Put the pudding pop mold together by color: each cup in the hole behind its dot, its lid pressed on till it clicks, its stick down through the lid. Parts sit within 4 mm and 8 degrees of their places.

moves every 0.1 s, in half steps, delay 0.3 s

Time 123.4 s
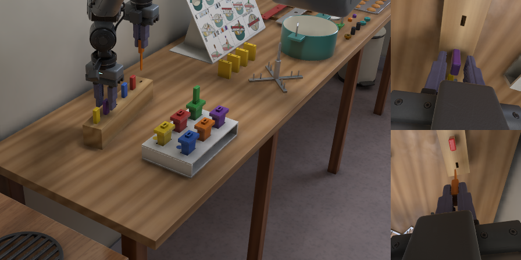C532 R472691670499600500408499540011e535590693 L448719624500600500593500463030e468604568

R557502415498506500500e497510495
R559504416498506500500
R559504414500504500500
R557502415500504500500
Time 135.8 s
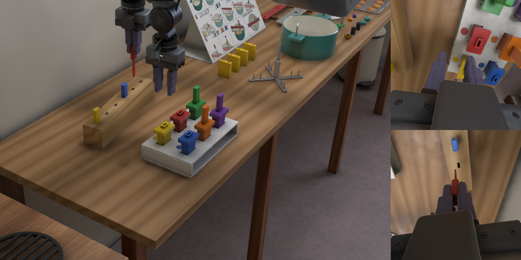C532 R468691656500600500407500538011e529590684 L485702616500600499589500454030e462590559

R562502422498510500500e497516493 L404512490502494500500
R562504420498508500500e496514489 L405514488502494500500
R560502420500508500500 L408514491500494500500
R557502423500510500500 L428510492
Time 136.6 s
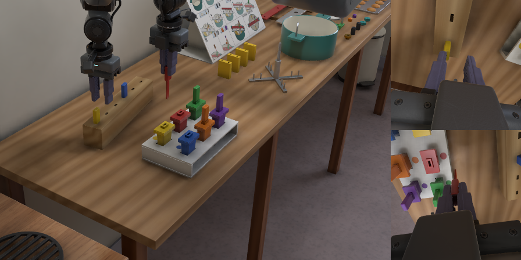C532 R495691621500600500414500551011e527594679 L445707611500600500592500462030e461592555

L500500500
hold
hold
R502504500498502500500 L500520500
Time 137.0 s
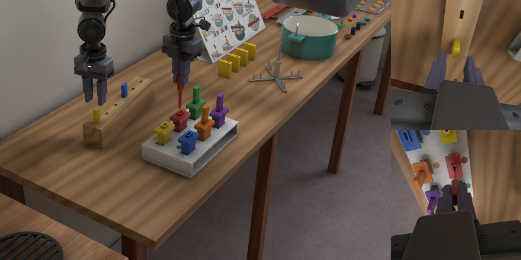C532 R501692613500600500415500553011e525593675 L443708611500600499592500462030e462592556

R502506502 L500542502500502498500
R502508502 L502546502
R500508500 L500538500
R500510500 L500528500
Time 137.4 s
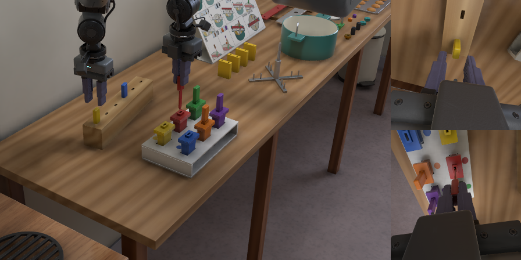C532 R501693613500600499416500554011e526594676 L443711611500600500592500462030e462595557

R500512500 L502518500
R500514500
R500514500 L500502500
hold
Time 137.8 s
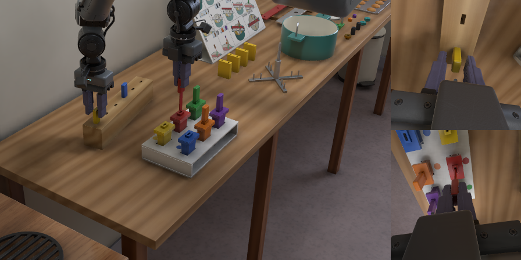C532 R501695614500600499416500554011e526595676 L443718611500600500592499461030e464600559

hold
R500500500 L500500500502500500470
hold
hold
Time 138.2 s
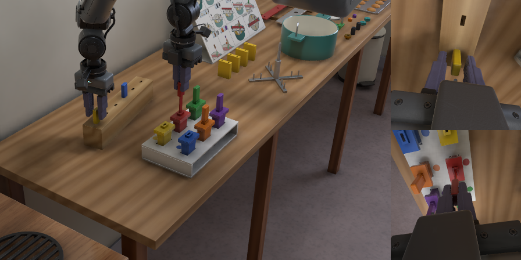C532 R501697614500600499416500554011e526597675 L443719611500600500592500461030e464600559

hold
hold
hold
hold
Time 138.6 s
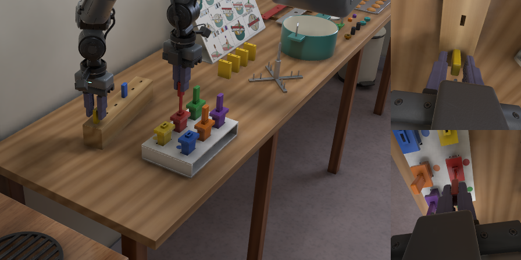C532 R501697614500600499416500554011e526597675 L443719611500600500592500461013e464600558

hold
R500518500
R500536500
R500544498
R500544500
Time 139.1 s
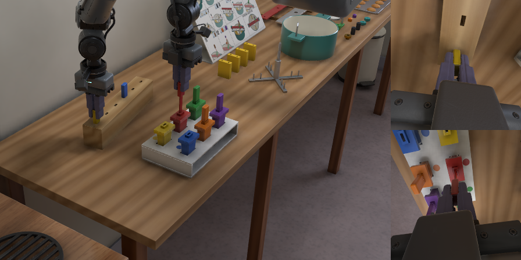C532 R501699614500600500416500554011e526598675 L443719611500600500592500461011e464600558

R500536500
R500524500
R500516500
R500510500500502500519
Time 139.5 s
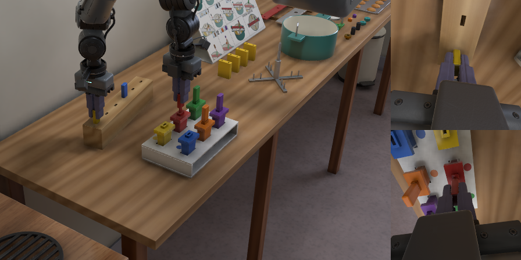C532 R501708614500600500416500554011e527603673 L443719611500600500592500461011e464600559

hold
hold
hold
hold
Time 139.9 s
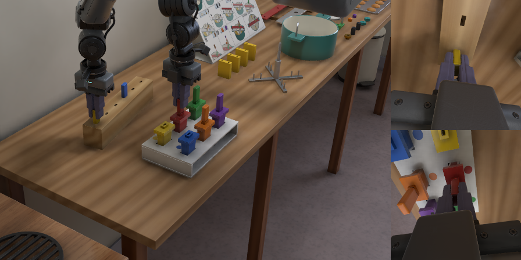C532 R501710614500600500416500555011e527605672 L443719611500600500592500461011e464600559

hold
L500496500
L500480500
L500458500
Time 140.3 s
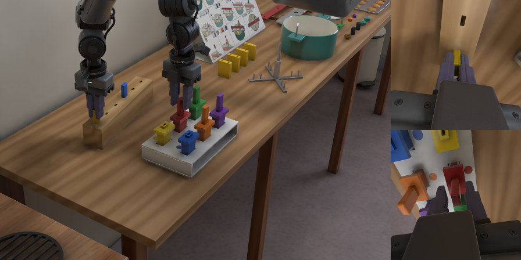C532 R501710614500600500416500554030e527605672 L443719611500600500592500461011e464600558

L498434500e487450485
R500496500 L500414500
R500478500 L502404498498500500500
R498458502 L513410496498502500500
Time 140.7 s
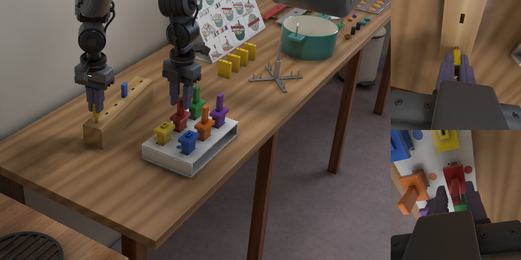C532 R501710614500600499416500555030e527605672 L443710611500600501592500461011e462594556

R486438512500498500500e493456515 L543438488500504500500
R473432523500496498500e494448519 L574472475500508500500
R451466542500492498500e499466516 L591494471498510498500
R430504558500492500500e500488508 L595502471498510498500e498494477
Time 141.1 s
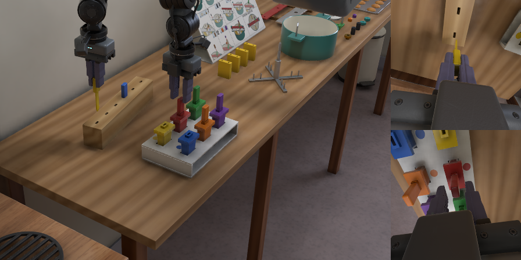C532 R500701615500600499416500554030e527599675 L447692610499600500592501460011e459582548

R423522563500490500500e500498500 L595504471500510500500e499498482
R423526563500490500500e496502489 L593502469500508500500e499502485
R423526565500490500500 L591502469500508500500
R423524565500490502500 L589504472498508498500
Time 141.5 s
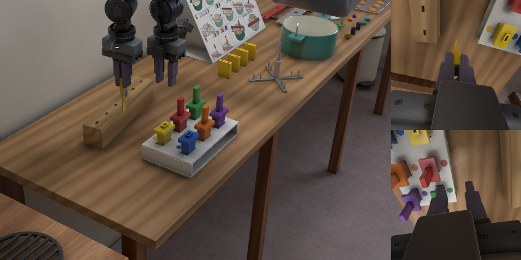C532 R486699626501600499413501548030e526595677 L468691603499600500588501453011e459580543

R423524563500490502500 L572506477498508498500
R427524561502492500500 L548506485500506500500
R440520548502494502500 L524504492
R457514535502494502500
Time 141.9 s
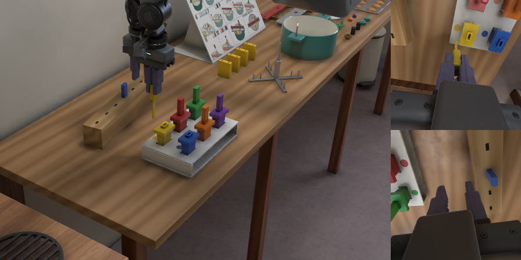C532 R469705641501600499409501541030e525597671 L487692597500600500585500448011e459583542

R478506520
hold
hold
hold
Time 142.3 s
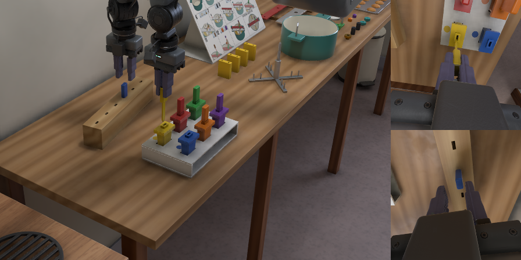C532 R459708648500600500407500537030e523602660 L490692596500600500585500447011e459584542

R498522502 L502502500500500498500
R497542504500502500500 L506504501502500498500
R500546498 L506504499
R500538500
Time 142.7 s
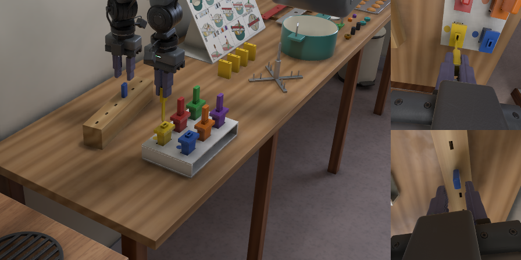C532 R459710649500600500407500538030e523604659 L490692596500600500585500447011e459584542

R500528502 L500504500
R500518500 L500508500
R498508500 L500510500e501500506
R498502500500500500470 L500512500
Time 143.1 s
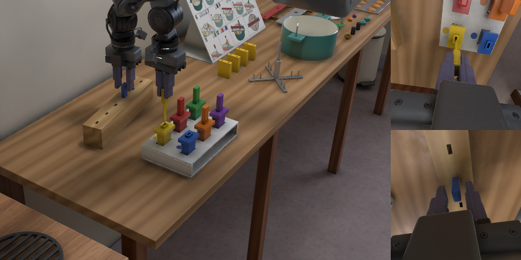C532 R459718649500600500408500538030e525612649 L491693596501600501585500447011e459584542

L500514502
L500514500
hold
hold
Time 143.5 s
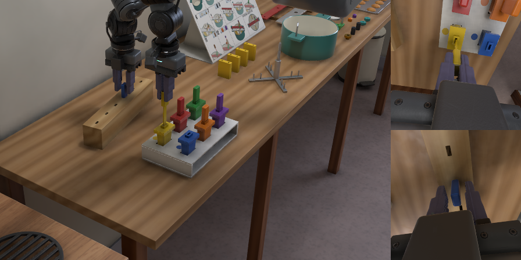C532 R459719649500600500408500538030e526614647 L491696596500600501585500447011e459586543

L500500500
hold
hold
hold
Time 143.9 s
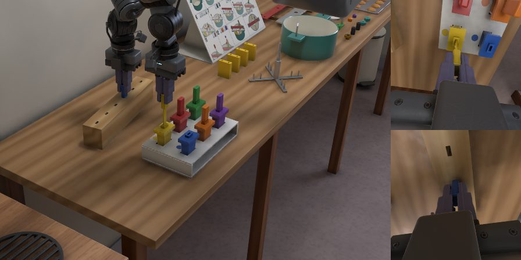C532 R459719649500600500408500538011e526614647 L491697596500600501585500447011e459586543

L500518500
L500536500
L500544500
R500500500 L500544500
L500536500
L500526500
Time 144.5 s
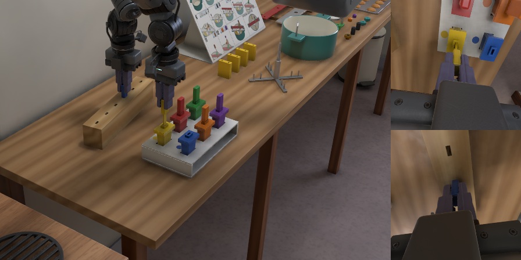C532 R459719649500600500408500538011e526614647 L491704596501600501585500447011e460591544

L500516500
R500498500 L500508500500498500519
R502480500
R502454500 L500500500500500500500
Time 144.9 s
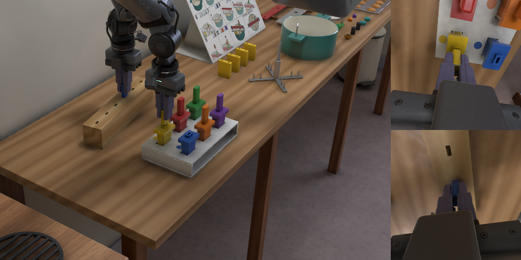C532 R459719649500600500408500538011e526614647 L491710596500600501585500447011e460595545

R498422502
R500400500e491416582
R505394495
R517404485 L500498500
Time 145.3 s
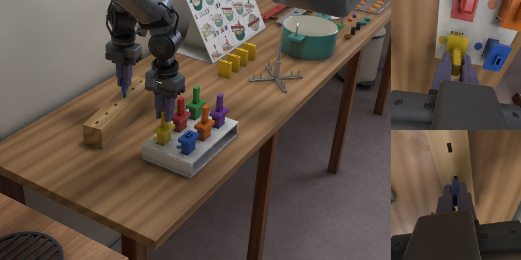C532 R459709649500600500408500538011e524605659 L491710596500600501585500447030e460595545

R542440459498504498500 L500482498
R563480435498506500500 L496462497e493468493
R574500420500506500500 L479448484
R573504418500506498500e502506502 L459446468
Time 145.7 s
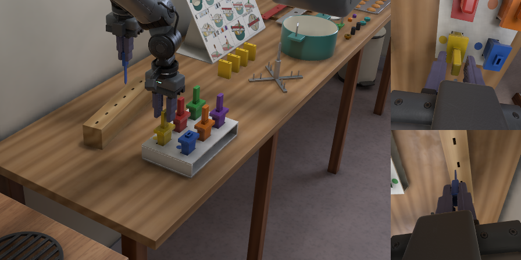C532 R463690645500600500408500539011e524590673 L491709596500600501585500447030e460594544

R569506417500506498500e501508494 L440466450
R569506415498506498500e497514485 L430490442e505494411
R567504413498508500500e494516477 L426502439498500500500e508508414
R565504413500506500500 L428504439e511496433
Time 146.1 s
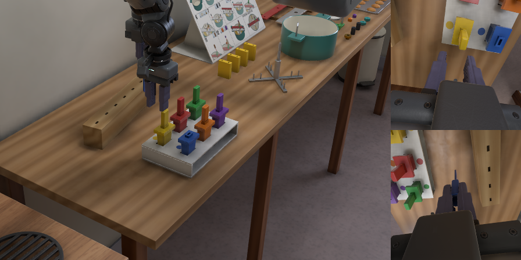C532 R479690627500600500410499544011e525591675 L482698589500600501585500447030e459585534

R561504414500506498500 L442502452e510492449
R560504410500506498500e486506446 L459502468500500502500e511504463
R558504409500506500500e484496436 L478500486
R553504414500506500500e488502437
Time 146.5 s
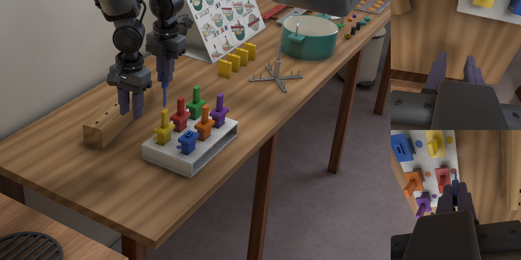C532 R493691607500600500413500549011e523595668 L467699577501600500585499447030e461585518

R542504431500504500500 L500500500
R530506451500504500500
R515504474
hold
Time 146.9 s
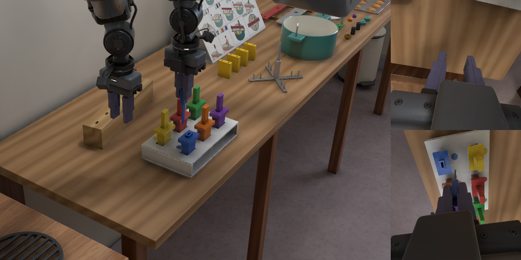C532 R505692589500600500415500552011e521596655 L464699575500600500585500447030e462586515

hold
hold
R500504502
R501506504
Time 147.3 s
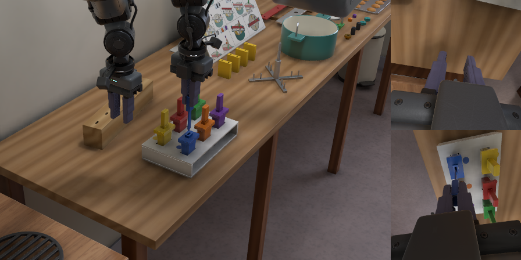C532 R507692585500600500415500553011e521597652 L464699575500600500585500447030e462586515

R501508504498502500500
R500508502
R500510500500500500500
R500514498
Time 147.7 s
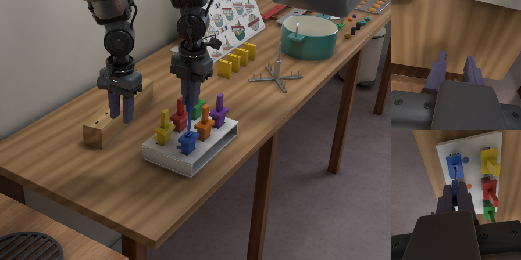C532 R507693586500600499416500554011e521598653 L464699575500600500585500447030e462586515

R500514498
R500512500
hold
R500502500
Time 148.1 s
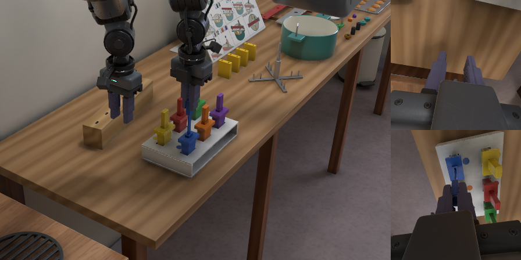C532 R507696586500600499416500554011e521599652 L464699575500600500585500447030e462586515

hold
hold
R500518500
R500536500
R500544500
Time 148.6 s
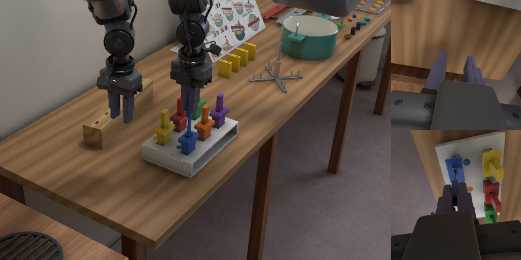C532 R507697586500600499416500554011e521600652 L464699575500600500585500447030e462586515

R500544500
R500536500
R500526498
R500516500e508520501
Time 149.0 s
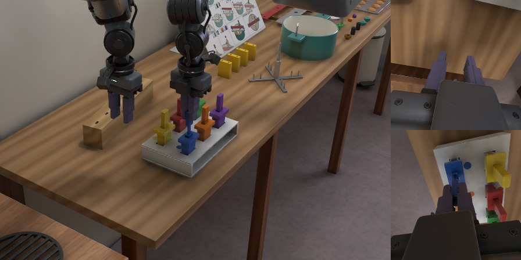C532 R507706586500600499416500554011e523605651 L464699575500600500585500447030e462586515

R500508500500500500519e508522501
hold
hold
hold
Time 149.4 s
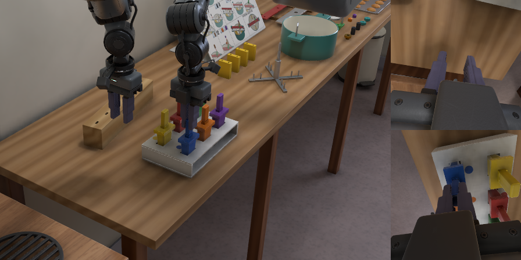C532 R507710586500600499416500554011e524609650 L464699575500600500585500447030e462586515

hold
hold
R500496500
R500480500
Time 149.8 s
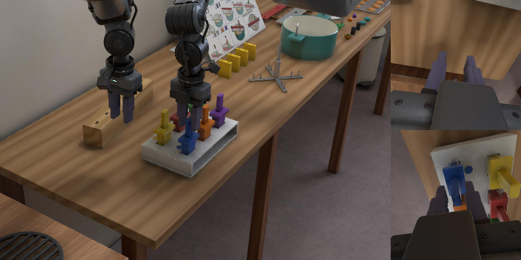C532 R507710586500600499416500554030e524610650 L464699575500600500585500447030e462586515

R503464507
R518462532
R534468559
R542480577
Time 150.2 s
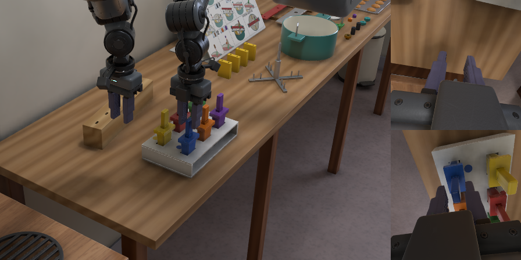C532 R507706586500600499416500554030e524608652 L464699575500600500585500447030e462586515

R545490584
R549496585e524488586
R549498585
R547496584
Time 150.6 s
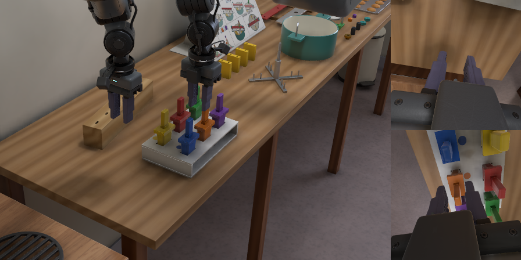C532 R516701602500600499416500554030e527605670 L464699575500600500585500447030e462586515

R549496587
R547496586
R545496584e551480577
R547496584e556478572
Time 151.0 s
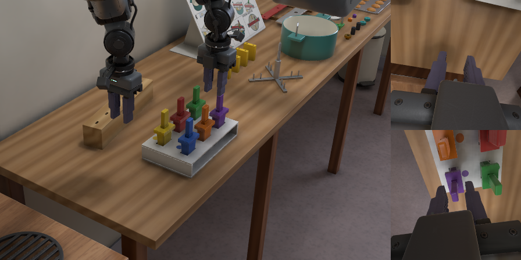C532 R527700621500600499416500554030e535603689 L464699575500600500585500447030e462585515

R546498580500498500500e562480569
R537498564e553484551
R524498543e540492534
R510498520
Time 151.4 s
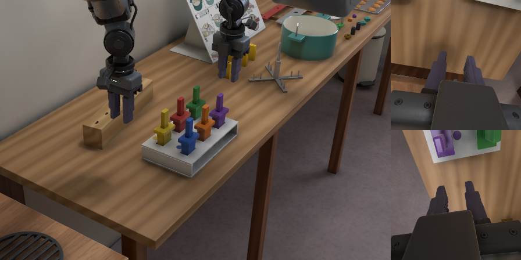C532 R537699640500600499415500553030e548598706 L464699575500600500585500447030e462586515

R503500507
hold
hold
hold
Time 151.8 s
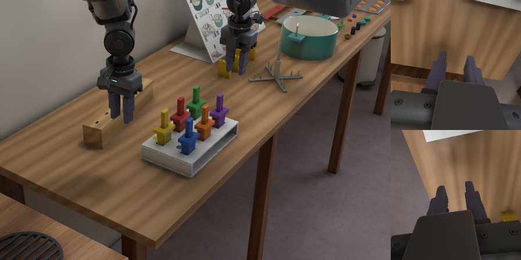C532 R541699646500600499415500553030e554597712 L464699575500600500585500447030e462586515

hold
hold
hold
hold
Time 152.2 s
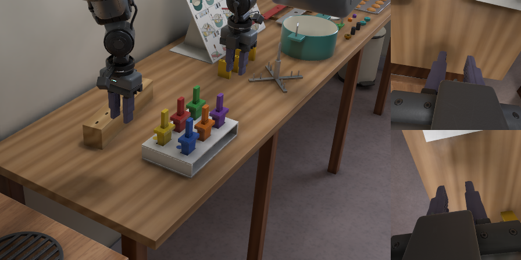C532 R541699646500600499415500553030e553597712 L464699575500600500585500447030e462586515

hold
hold
hold
hold
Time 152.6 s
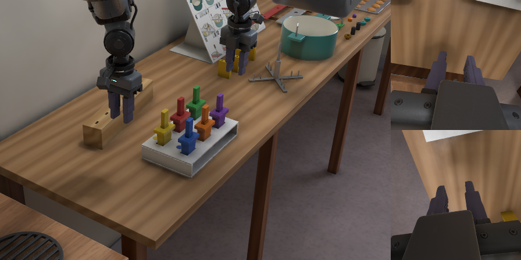C532 R541699646500600499415500553030e553597711 L464699575500600500585500447030e462586515

done
